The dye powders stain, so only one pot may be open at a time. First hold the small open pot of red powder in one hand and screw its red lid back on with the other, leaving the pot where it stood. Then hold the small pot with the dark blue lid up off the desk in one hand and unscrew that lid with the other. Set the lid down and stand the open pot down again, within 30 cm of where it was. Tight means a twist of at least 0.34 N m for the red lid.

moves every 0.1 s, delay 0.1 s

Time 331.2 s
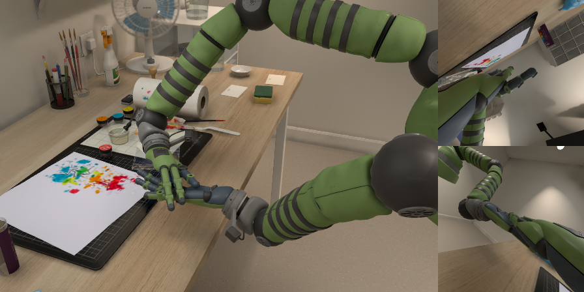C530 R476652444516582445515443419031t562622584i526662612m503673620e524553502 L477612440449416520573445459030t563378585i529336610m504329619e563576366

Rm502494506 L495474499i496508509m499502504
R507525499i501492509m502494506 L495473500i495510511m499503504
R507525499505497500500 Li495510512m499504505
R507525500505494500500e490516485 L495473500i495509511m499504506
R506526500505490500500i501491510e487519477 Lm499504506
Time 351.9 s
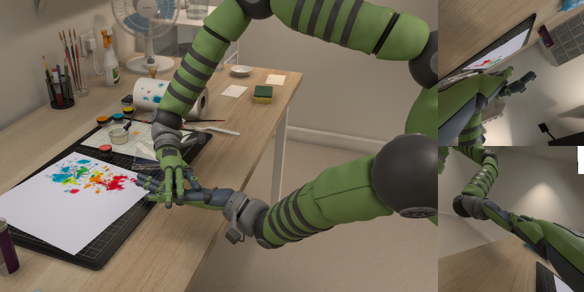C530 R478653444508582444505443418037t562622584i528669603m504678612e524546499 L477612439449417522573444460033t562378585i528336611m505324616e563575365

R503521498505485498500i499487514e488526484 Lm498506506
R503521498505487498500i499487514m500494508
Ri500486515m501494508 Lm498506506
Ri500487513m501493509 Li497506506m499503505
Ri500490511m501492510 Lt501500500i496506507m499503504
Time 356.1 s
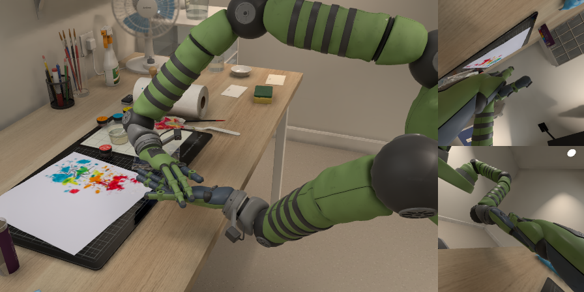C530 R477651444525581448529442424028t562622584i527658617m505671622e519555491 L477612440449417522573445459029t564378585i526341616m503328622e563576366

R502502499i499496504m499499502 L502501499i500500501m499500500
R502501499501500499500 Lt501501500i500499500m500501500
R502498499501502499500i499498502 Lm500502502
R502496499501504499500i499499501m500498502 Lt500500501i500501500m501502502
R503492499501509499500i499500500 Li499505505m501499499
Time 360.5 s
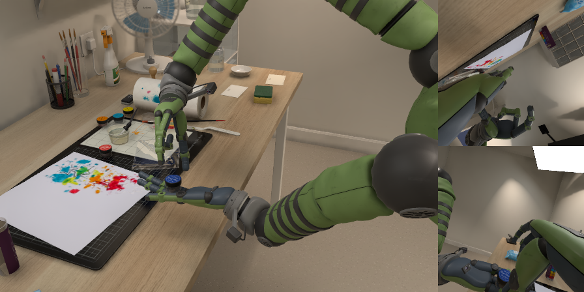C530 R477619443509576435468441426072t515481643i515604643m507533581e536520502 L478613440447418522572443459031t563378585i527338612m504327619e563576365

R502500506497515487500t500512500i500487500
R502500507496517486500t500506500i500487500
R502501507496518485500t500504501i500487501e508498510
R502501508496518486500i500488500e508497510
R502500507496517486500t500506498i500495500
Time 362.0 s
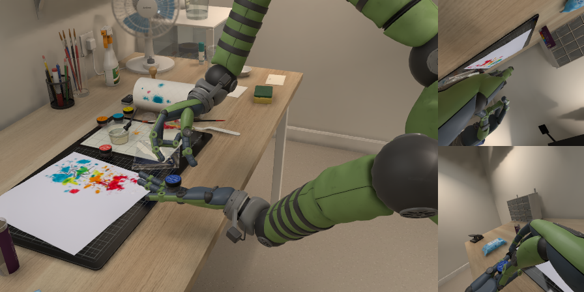C530 R478621450499561420405475482035t516504646i515573644m506534580e545513507 L478613440447418522572443459031t563378585i527338612m504327619e563576365

R502506496497516487500i500498500m500499500
R502505497498512490500t500503500i500502500m500499501
R502503498498509493500
R501501499499505496500
hold
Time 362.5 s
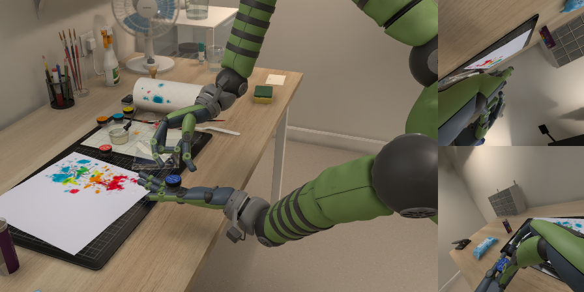C530 R478624449492558419400491503032t516506646i515573644m506534580e546511506 L478613440447418522572443459031t563378585i527338612m504327619e563576365

Rt499501500
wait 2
R502500498t499502500i500498499
R501502495t499504501i500496499m500499498
R501506491t499501500i500499500m500499500
R500509487t499504501i500497500m500499498
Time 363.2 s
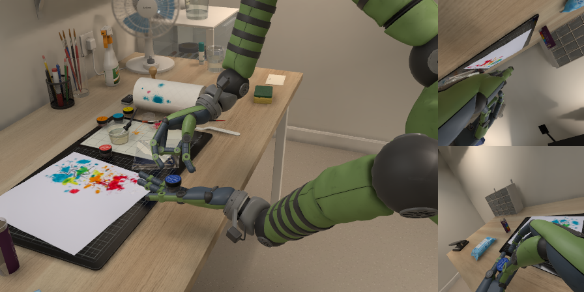C530 R478624449491558419400493506030t516508646i515571643m506534580e545511506 L478613440447418522572443459031t563378585i527338612m504327619e563576365

R500510486t499501500i500502501m500499501
R500510487t499501500
R500507491
R501504494t499501500i500497500
R501501496t499504500i500494500
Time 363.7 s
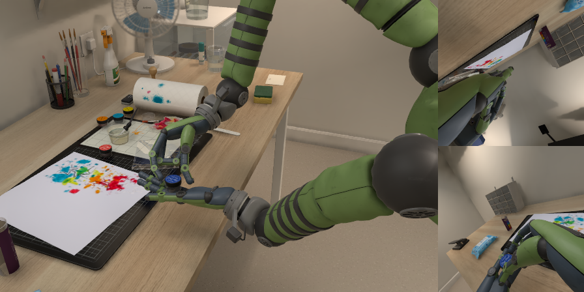C530 R477629444492557419400493506030t516508646i515572644m506534580e542514505 L478613440447418522572443459031t563378585i527338612m504327619e563576365

hold
R501499499i500494500
Rt499505500i500494500
Ri500494500
Rt499502500i500498499
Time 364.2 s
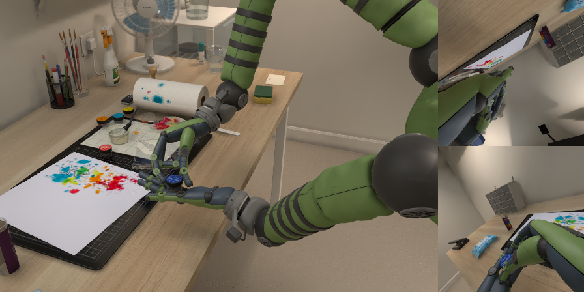C530 R477629443492557419400493506024t516510646i515565644m506534580e541515504 L478613440447418522572443459031t563378585i527338612m504327619e563576365

Rt499505501i500494498m501499498
Rt500509501i501491496m501500496
Rt500510501i501491497
Rt499510501i501490497m500500496
Rm500500496
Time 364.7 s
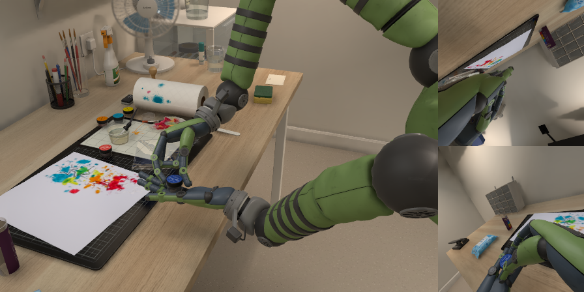C530 R477629443492557419400493506022t516512647i515563644m507535579e541515504 L478613440447418522572443459031t563378585i527338612m504327619e563576365

Rm500500496
Rm500500496
hold
R501497500500501500500m501500496
R501493499500502500500
R502488499500504500500m501500496 L502500497499499500500
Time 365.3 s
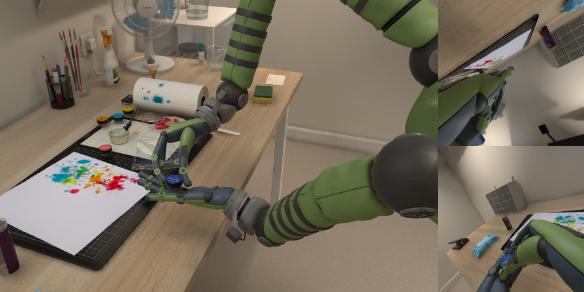C530 R477629443491557419400493506021t516513647i515563644m506535575e541515504 L478613440447418522572443459031t563378585i527338612m504327619e563576365

R502484499500506500500 L504502493496498501500
R502483499500510500500 L506504488492496501500
R502485498500515500500m500500496 L508505485488494502500e499490495
R501490497500519500500 L509505486484492503500e499489498
R501494497500522500500 L509505490481491504500e500487503
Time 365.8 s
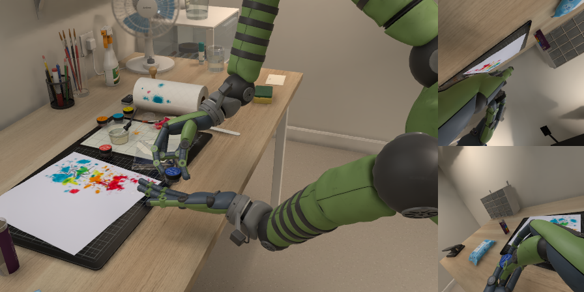C530 R477624443483557420402493516022t516513647i515563644m507536572e545509502 L479614437447419526574441466031t563378585i527338612m504327619e562574363

R501496497500524500500m500501496 L508504494480490504500
R501497497500524500500 L507503496480490504500
R501498497501524500500 L507502497480490503500
R501498497501524500500 L507502497479490503500
R500498497501525500500 L507503496479490503500
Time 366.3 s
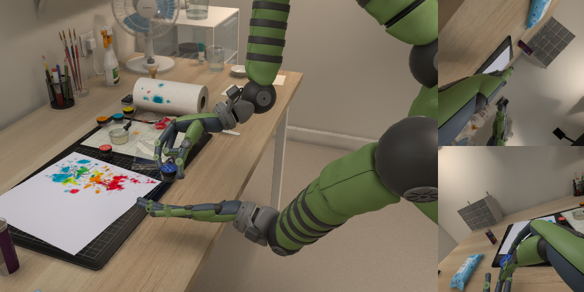C530 R475622442458557430412494548022t515513647i515563644m506537568e543506496 L482617435447426541579440494031t563378585i527338612m504327619e562568365

R500499496500525500500 L507503497479490504500
R500500496500525500500 L505504497480490504500
R500501496500524500500 L503506497479489504500
R500501496501524500500 L502508498479489504500
R500501495501524500500 L501509498480489504500e503500516
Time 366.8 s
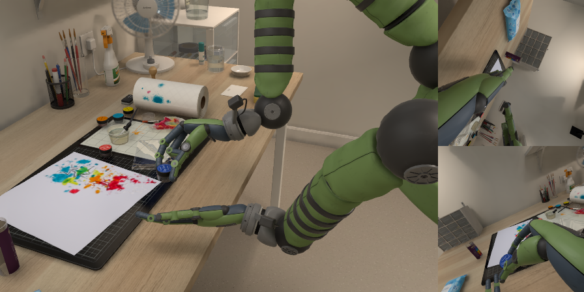C530 R474622442436557449434494575022t515513647i515563644m506537568e538508486 L483620435443438554581446524031t563378585i527338612m504327619e563564368

R500501495501525500500 L500510498480490504500e504499517
R499501495500525500500 L500510498480490504500
R499502495500524500500 L500510498479490504500
R499501495500523500500 L500509498479490503500
R499501496501520500500 L500509498479489503500
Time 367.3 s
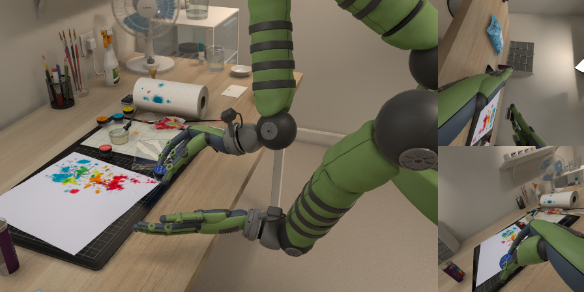C530 R472623442422557474464494593022t515513647i515563644m506537568e532512474 L483625434438452562578463550031t563378585i527338612m504327619e564564375

R499500496501516500500 L500509499479489503500
R500500497500510500500 L500510499480489504500
R501500498500505500500 L500510499480490504500
R501499499500502501500 L501508499483492503500
L501506499486494502500
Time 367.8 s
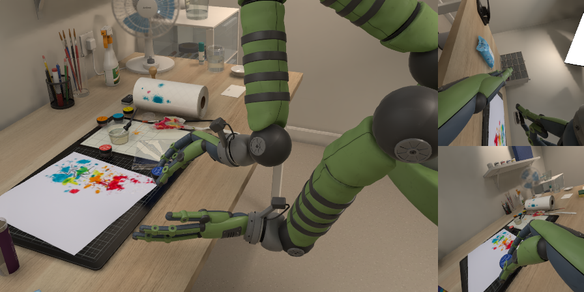C530 R471624441419558491484493599022t515513647i515563644m506537568e528516468 L482630434430468564570485570031t563378585i527338612m504327619e566565381

L501503500492496502500
L501501500496497501500
hold
hold
L501499499500500500500
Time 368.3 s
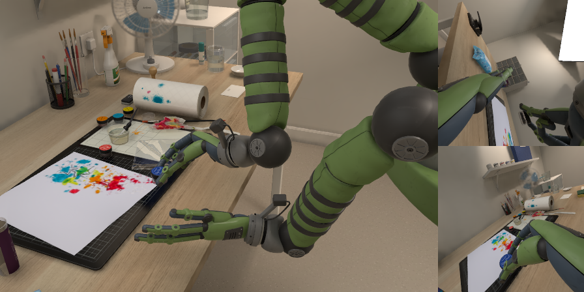C530 R471624441418557492485493599022t515513647i515563644m506537568e528516467 L482632434426475563566496575031t563378585i527338612m504327619e567567384

hold
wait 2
Lt504502501i499502503m500501502
Lt523522512i495513513m499524519
Lt528559534i491532524m499594526
Lt503597553i490539525m502632483
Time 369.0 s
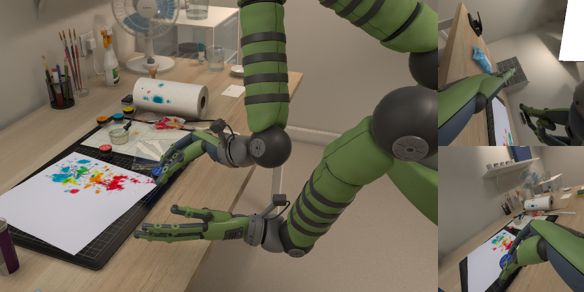C530 R471624441418557492485493599022t515513647i515563644m506537568e528516467 L482633434426475563566496575031t569382587i526341616m504331624e567566384

Ri501491498m501499498 Lt450617548i493538519m504608446
Lt432594525m504549442
Lt447556504
Lt472525495m500502491
Lt487509497m500500493
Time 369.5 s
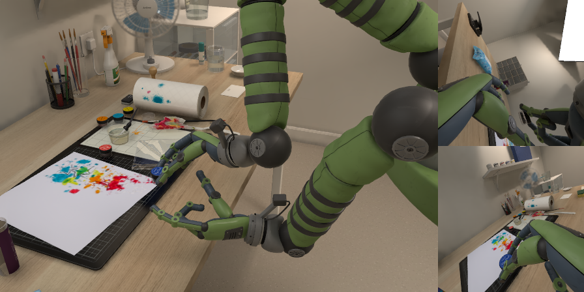C530 R471624441418557492485493599021t515513647i515563644m507537567e528516467 L482633434426475563566496575078t525521643i515389644m507467587e567566384

Rt500507501i501492498 Lt493504498m500499495
Rt500504500i501495498
Rt499503500i500496499m500499501 L501499500t499497501i500504499
Rm500499502 L499498502t500492502i500509499
Rt499504500m500498503 L495497504t500487503i500511500
